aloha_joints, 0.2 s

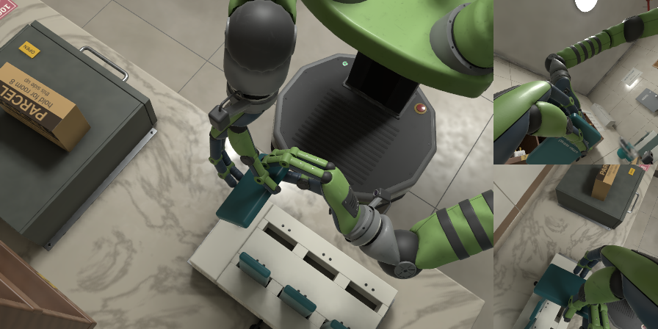R joints -25 42 6 61 -25 77 125, 719 35 356, 18 63 -75, 9 -77 -63, 67, tips 13 21 147, 24 103 144, 6 103 144. L joints 27 51 36 91 78 71 -151, 687 26 326, 26 -94 -20, 14 24 -96, 14, tips 15 -25 147, 24 -53 143, 6 -54 144. Torso joints 498. Camera 928 158 1024, -30 -22 -93, -60 80 1
[0.463, 0.886, 0.622, 1.591, 1.366, 1.237, -2.628, 0.12, 0.015, -0.025, 0.147, 0.024, -0.053, 0.143, 0.006, -0.054, 0.144, -0.432, 0.730, 0.096, 1.056, -0.440, 1.343, 2.179, 0.57, 0.013, 0.021, 0.147, 0.024, 0.103, 0.144, 0.006, 0.103, 0.144, 0.498]

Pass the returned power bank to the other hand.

[0.476, 0.882, 0.626, 1.614, 1.395, 1.224, -2.620, 0.00, 0.018, -0.058, 0.143, 0.020, -0.035, 0.135, 0.005, -0.041, 0.138, -0.411, 0.680, 0.092, 1.093, -0.453, 1.344, 2.126, 0.62, 0.013, 0.016, 0.147, 0.024, 0.107, 0.144, 0.006, 0.107, 0.144, 0.498]
